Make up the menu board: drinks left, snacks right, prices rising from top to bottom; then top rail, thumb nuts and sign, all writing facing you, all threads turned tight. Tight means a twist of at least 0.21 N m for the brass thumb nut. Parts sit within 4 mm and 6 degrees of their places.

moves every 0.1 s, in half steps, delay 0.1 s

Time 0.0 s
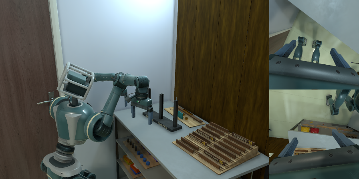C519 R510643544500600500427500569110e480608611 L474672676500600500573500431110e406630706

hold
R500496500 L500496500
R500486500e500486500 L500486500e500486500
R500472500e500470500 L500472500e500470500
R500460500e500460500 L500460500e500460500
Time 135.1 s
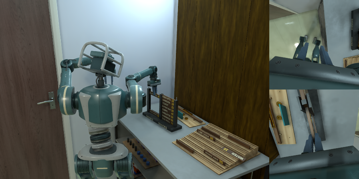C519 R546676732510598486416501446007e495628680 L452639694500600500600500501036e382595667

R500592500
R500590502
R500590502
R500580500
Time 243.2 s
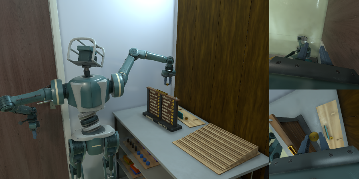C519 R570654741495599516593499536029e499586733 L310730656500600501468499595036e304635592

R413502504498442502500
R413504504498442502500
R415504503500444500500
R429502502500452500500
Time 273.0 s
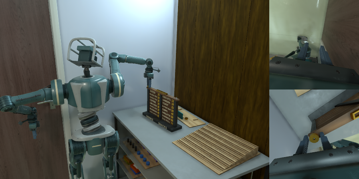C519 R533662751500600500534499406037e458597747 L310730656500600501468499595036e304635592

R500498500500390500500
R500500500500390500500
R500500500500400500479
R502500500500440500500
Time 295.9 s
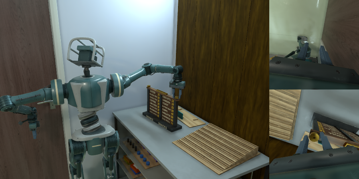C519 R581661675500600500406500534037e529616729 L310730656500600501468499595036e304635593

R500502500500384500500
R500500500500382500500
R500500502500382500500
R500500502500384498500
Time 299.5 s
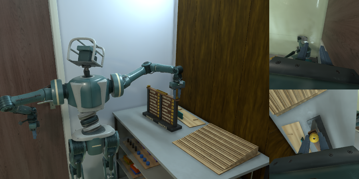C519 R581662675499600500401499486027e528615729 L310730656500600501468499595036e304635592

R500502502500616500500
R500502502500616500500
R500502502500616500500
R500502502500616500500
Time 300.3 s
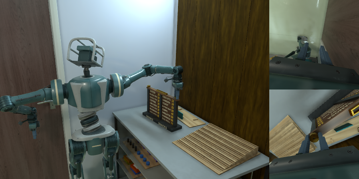C519 R581662675499600499495501600027e529619729 L310730656500600501468499595036e304635592

R502502500500568500500
R502502500500522500500
hold
hold
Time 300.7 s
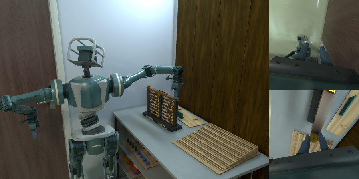C519 R581662675499600499546501589027e529620729 L310730656500600501468499595036e304635592

R502502500500498500510
R502502500498490500500
R500502500498450500500
R498500500500406500500
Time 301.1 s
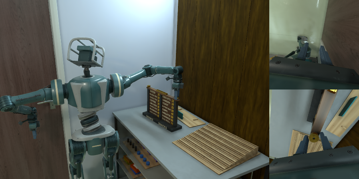C519 R581662675499600498539502592037e529620729 L310730656500600501468499595036e304635592

R500498500500388500500e496496503
R500500500500384500500
R500500500500386500500
R500500500500384500500
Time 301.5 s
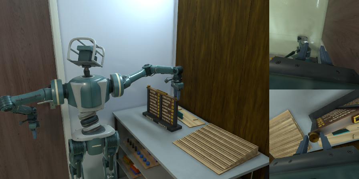C519 R581662675500600499456501590037e529619730 L310730656500600501468499595036e304635592

R500500500500384500500
R500500500500382500500
R500500500500384500500
R500500500500386500500
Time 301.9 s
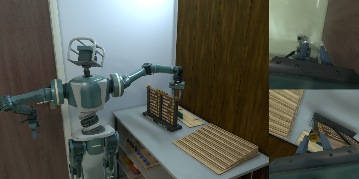C519 R581662675500600500403500523037e528616729 L310730656500600501468499595036e304635592

R500498500500386500500
R500498500500384500500
R500500500500384500500
R500502500500384500500
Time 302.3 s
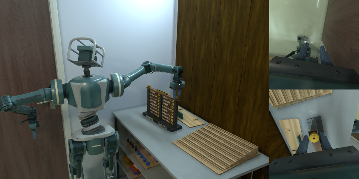C519 R581662675499600500421499439037e528613729 L310730656500600501468499595036e304635592

R500500500500384500500e496490499
R500500500500384498500
R500500500500384500500
R500498500500386500500
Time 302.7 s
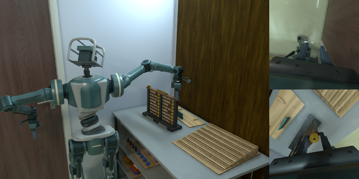C519 R581662675499600500497500400037e527610728 L310730656500600501468499595036e304635592

R500500500500386500500
R498500500500384500500
R500500500500384500500
R500500500500384500500
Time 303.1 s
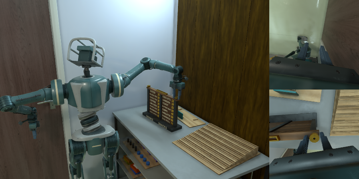C519 R581662675499600499575500434037e525605727 L310730656500600501468499595036e304635592

R500500500500384500500
R500500498500384500500e494478491
R500500500500384500500
R500500500500392500479
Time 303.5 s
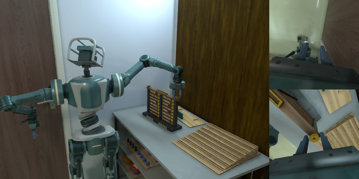C519 R581662675499600499598501518037e524599724 L310730656500600501468499595036e304635592

R500500500500436500500
R500500500500488500500
R500500500500548500500
R500500500500594500500
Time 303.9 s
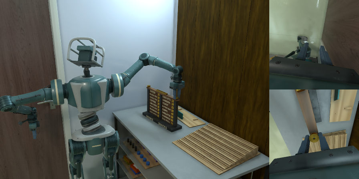C519 R581662675499600499588501548028e523595722 L310730656500600501468499595036e304635592

R500500500500612500500
R500500500500614500500
R500500500500616500500
R500502500500616500500e509532512
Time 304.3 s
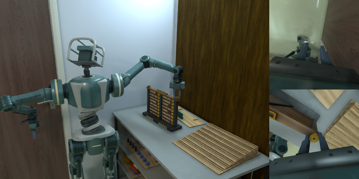C519 R581662675499600499594501466027e524601725 L310730656500600501468499595036e304635592

R500502500500614500500
R500502500500616500500
R500502500500616500500
R500502502500614500500
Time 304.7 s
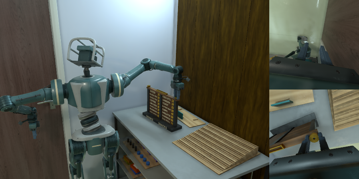C519 R581662675499600499533500406027e526607727 L310730656500600501468499595036e304635592

R500502502500616500500
R500502502502616500500
R500502502502616500500
R500502502500616500500
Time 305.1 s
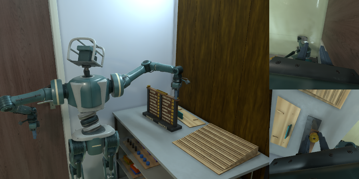C519 R581662675499600500448499415027e527611728 L310730656500600501468499595036e304635592

R500502502500616500500
R500502502502616500500
R500502502502616500500
R500502502500616500500
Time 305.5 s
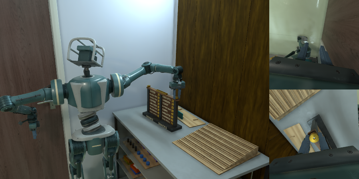C519 R581662675500600500401500486027e528614729 L310730656500600501468499595036e304635592

R500502502500616500500
R500502502500614500500
R500502502500616500500
R500502502500616500500
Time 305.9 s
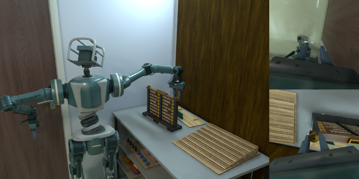C519 R581662675500600499427500568027e528617729 L310730656500600501468499595036e304635592

R500502500500616500500e504518501
R500502500500618500500
R500502502500614500500
R500502502500608500500
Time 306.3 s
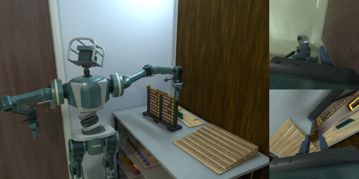C519 R581662675500600499517501599027e529620730 L310730656500600501468499595036e304635592

R500502500500568500500
R500502500500524500500
hold
hold
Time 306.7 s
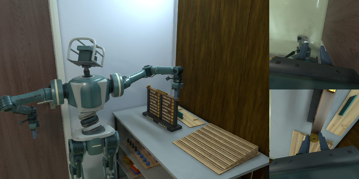C519 R581662675499600499546501589027e530621730 L310730656500600501468499595036e304635592

R500502500500498500510
R500502500500488500500
R500502500500448500500
R500500500500408500500
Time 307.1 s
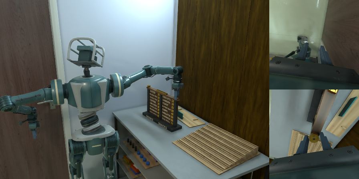C519 R581663675499600499538501592037e529621730 L310730656500600501468499595036e304635592

R500498500500388500500
R500500500500384500500
R500500500500384500500
R500500500500384500500
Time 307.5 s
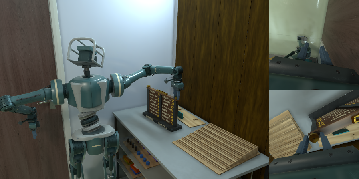C519 R581663675500600500457500590037e529619729 L310730656500600501468499595036e304635592

R500500500500384498500
R500500500500382498500
R500500500498384500500
R500500500498384500500
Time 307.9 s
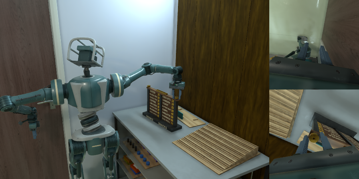C519 R581663675500600500403500523037e528616729 L310730656500600501468499595036e304635592

R500500500500384500500
R500500500500384500500e500492498
R500500500500386500500
R500500500500384500500
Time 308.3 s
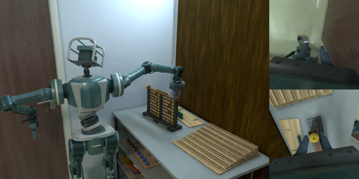C519 R581663675499600500421500439037e528613729 L310730656500600501468499595036e304635593

R500498500500384500500
R500500500500384500500
R500500500500384500500
R500500500500382500500
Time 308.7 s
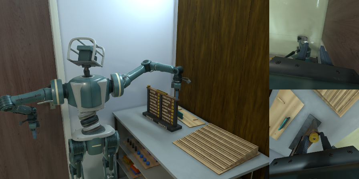C519 R581663675499600500497500400037e527610728 L310730656500600501468499595036e304635593

R500500500500386500500
R500500500500384500500
R500500500500384500500
R500500498500384500500
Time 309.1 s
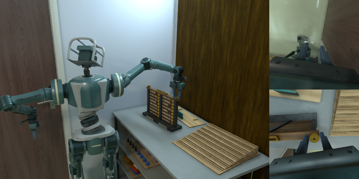C519 R581663675499600499575501434037e526605727 L310730656500600501468499595036e304635593

R500500500500384500500
R500500500500384500500e492478491
R500500500500384500500
R500500500500392500479
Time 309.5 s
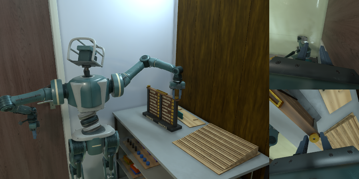C519 R581663675499600499599501517037e524600725 L310730656500600501468499595036e304635593

R500500500500434500500
R500500500500486500500
R500500500500548500500
R500500500500594500500
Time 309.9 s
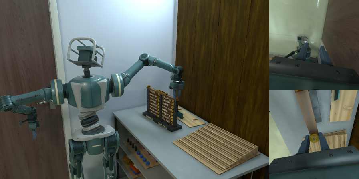C519 R581663675499600499587501548028e523596723 L310730656500600501468499595036e304635592

R500500500500614500500
R500500500500616500500
R500500500500616500500e511534512
R500500500500616500500
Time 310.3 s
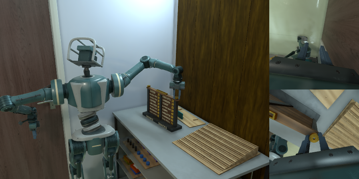C519 R581663675499600499594501467027e525601725 L310730656500600501468499595036e304635592

R500500500500618500500
R500500500500616500500
R500500500500616500500
R500500502500616500500
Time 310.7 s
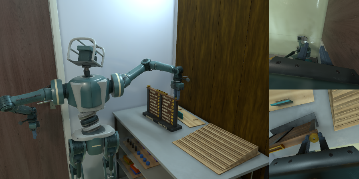C519 R581663675499600499533500406027e526607727 L310730656500600501468499595036e304635592

R500500502500616500500
R500500500500616500500
R500500500500616500500
R500500500500616500500
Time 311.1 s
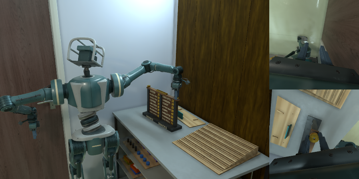C519 R581663675499600500448499415027e527611728 L310730656500600501468499595036e304635592

R500500500500616500500
R500500500500616500500
R500502500500616500500
R500502500500616500500
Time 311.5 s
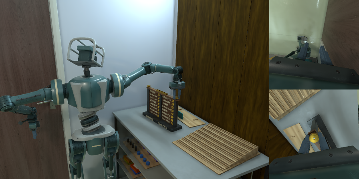C519 R581663675499600500401499486027e528614729 L310730656500600501468499595036e304635592

R500502500500616500500
R500502500500618500500
R500502500500616500500
R500502500500616500500
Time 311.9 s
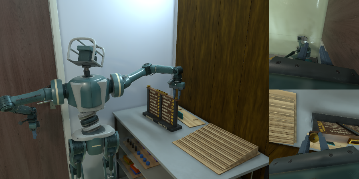C519 R581663675500600499435500576027e529618729 L310730656500600501468499595036e304635592

R500502500500616500500e504518501
R500502500500614500500
R500502500500618500500
R500502500500608500500
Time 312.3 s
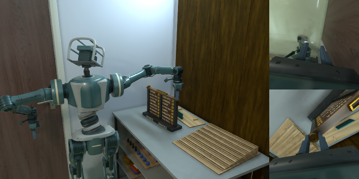C519 R581663675500600499507501600027e529620730 L310730656500600501468499595036e304635592

R500502500500566500500
R500502500500524500500
hold
hold
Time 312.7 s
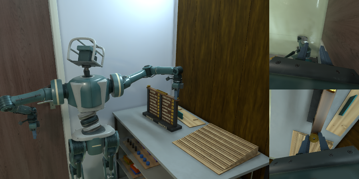C519 R581663675499600499546501589027e530621730 L310730656500600501468499595036e304635593

R500502500500498500510
R500502500500490500500
R500502500500450500500
R500500500500408500500
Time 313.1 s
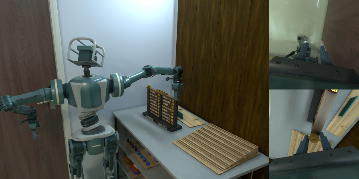C519 R581663675499600499539501592037e530621730 L310730656500600501468499595036e304635593

R500498500500388500500
R500498500500386500500
R500500502500388500500
R500500502500388500500
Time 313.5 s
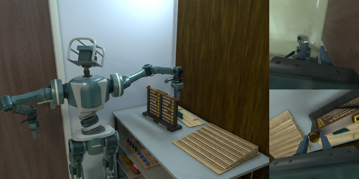C519 R581663675500600499458500591037e529619729 L310730656500600501468499595036e304635593

R500500500500390500500
R500500500500386498500
R500500500500386498500
R500500500500388500500
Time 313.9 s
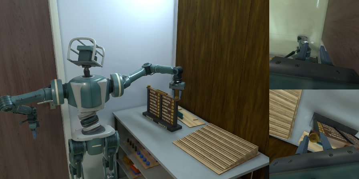C519 R581663675500600500402500518037e528616729 L310730656500600501468499595036e304635592

R500500500500388500500
R500500500500388500500
R500500500498388500500e500494498
R500500500500388500500
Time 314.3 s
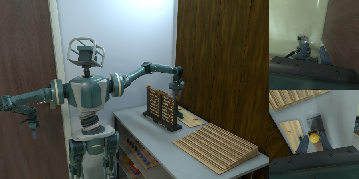C519 R581663675499600500416499446037e528613729 L310730656500600501468499595036e304635592

R500500500500386500500
R500498500500390498500
R500498500500390498500
R500500500500388500500
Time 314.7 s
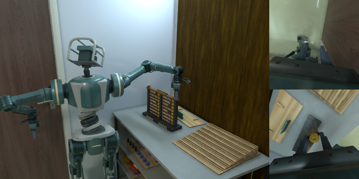C519 R581663675499600500496500400037e527610728 L310730656500600501468499595036e304635592

R500502498500388500500
R500500498500388500500
R500500500500388500500
R500500500500396500479
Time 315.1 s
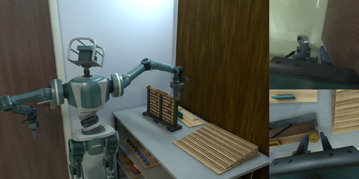C519 R581663675499600500565500424037e526607727 L310730656500600501468499595036e304635592

R500500500500436500500
R500500500500486500500
R500500500500542500500
R500500500500586500500
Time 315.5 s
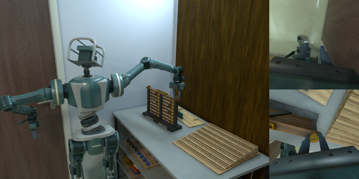C519 R581663675499600500586501449027e525604726 L310730656500600501468499595036e304635592

R500500500500602500500
R500500500500604500500e507526507
R500500500500606500500
R500500500500606500500
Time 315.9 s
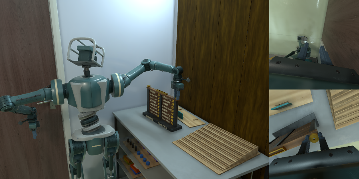C519 R581663675499600500526500403027e527608728 L310730656500600501468499595036e304635592

R500500500500604500500
R500500500500604500500
R500500500500606500500
R500500500500596500500
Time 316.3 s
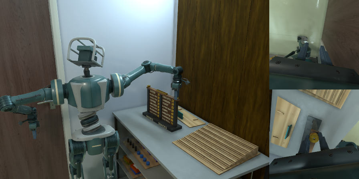C519 R581663675500600500448500415027e527612729 L310730656500600501468499595036e304635592

R500500500500560500500
hold
hold
hold
